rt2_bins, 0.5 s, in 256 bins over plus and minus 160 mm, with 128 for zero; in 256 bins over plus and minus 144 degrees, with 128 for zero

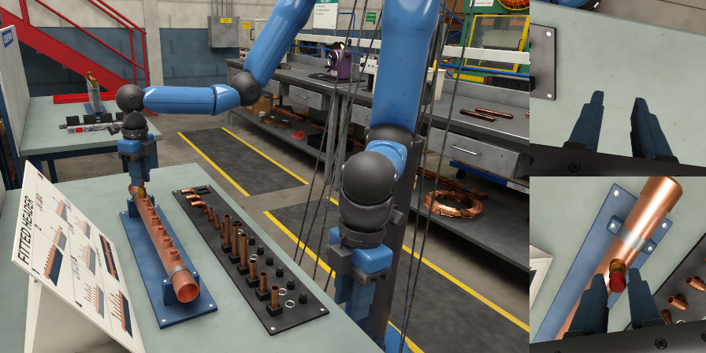R 590 -175 131, -1 0 -100, -68 -73 0, 25. L 320 456 128, 0 0 -100, -9 100 0, 32. Base. Camera 647 860 555, -36 -85 -38, -93 38 2

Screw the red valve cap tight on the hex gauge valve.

0 128 128 128 128 128 155 188 128 128 128 128 128 128 167 128 128 128
